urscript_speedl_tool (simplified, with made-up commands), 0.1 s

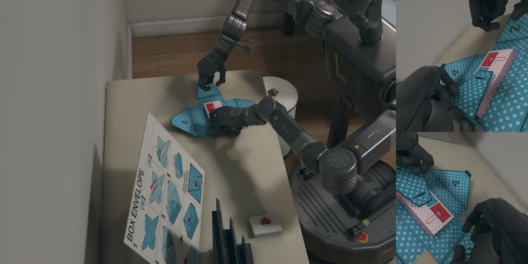R 9 1310 1424, 2 99 -10, -82 -4 -57, 11, tips 17 29 106, 18 65 108, 6 43 74, -9 40 66, -21 39 60. L 36 1338 1258, -30 95 12, 88 32 -36, 25, tips 16 -20 106, 17 -75 105, 7 -43 73, -10 -40 65, -21 -39 59. Camera 1352, -2 73 68, 100 3 0

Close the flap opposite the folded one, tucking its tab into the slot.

right: speedl(in_tool([-0.146, -0.090, -0.046, -0.08, 0.18, 0.85]), a=5)
right: rq_move(226)
right: set_thumb([0.000, 0.000, 0.000])
right: set_index([0.000, 0.000, 0.000])
right: set_middle([0.000, 0.000, 0.000])
right: set_ring([0.000, 0.000, 0.000])
right: set_little([0.000, 0.000, 0.000])
left: speedl(in_tool([0.000, 0.000, 0.000, 0.00, 0.00, 0.00]), a=5)
left: rq_move(236)
left: set_thumb([0.000, 0.000, 0.000])
left: set_index([0.000, 0.000, 0.000])
left: set_middle([0.000, -0.001, -0.011])
left: set_ring([0.000, 0.000, -0.011])
left: set_little([0.000, 0.000, 0.000])
